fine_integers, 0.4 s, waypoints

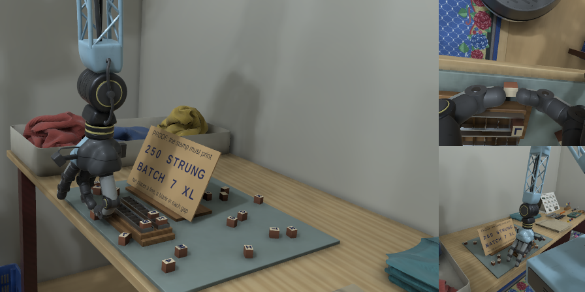R 446 63 29, -2 9 -100, -32 94 9, 12, tips 0 -20 158, 30 107 170, 0 15 160, -30 107 170. Base. Camera 288 -922 443, 40 88 -25, 92 -39 8
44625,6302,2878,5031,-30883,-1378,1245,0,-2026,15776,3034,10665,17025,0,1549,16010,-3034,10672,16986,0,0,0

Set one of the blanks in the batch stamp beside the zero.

44788,6202,5108,5971,-30731,-1352,0,0,-1693,15599,3034,10146,17329,0,1050,15720,-3034,10054,17362,60,-1,-1
